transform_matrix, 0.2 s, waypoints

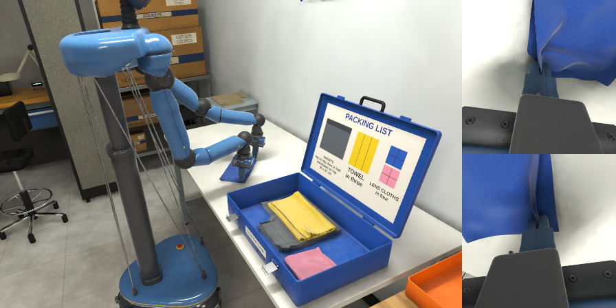R 425 -132 21, -10 7 -99, 76 -64 -12, 2. L 596 68 21, -11 7 -99, -76 64 13, 2. Base. Camera -101 -1467 850, 30 85 -43, 93 -37 -7
right matrix: 0.647 0.755 -0.101 0.425 0.762 -0.644 0.066 -0.132 -0.015 -0.120 -0.993 0.021; gripper: 0.002
left matrix: -0.643 -0.758 -0.106 0.596 -0.766 0.639 0.071 0.068 0.014 0.127 -0.992 0.021; gripper: 0.002
base: 0.000 0.000 0.000

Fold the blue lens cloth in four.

right matrix: 0.648 0.756 -0.092 0.425 0.762 -0.645 0.060 -0.133 -0.014 -0.109 -0.994 0.020; gripper: 0.008
left matrix: -0.649 -0.754 -0.098 0.596 -0.760 0.646 0.065 0.067 0.015 0.116 -0.993 0.021; gripper: 0.008
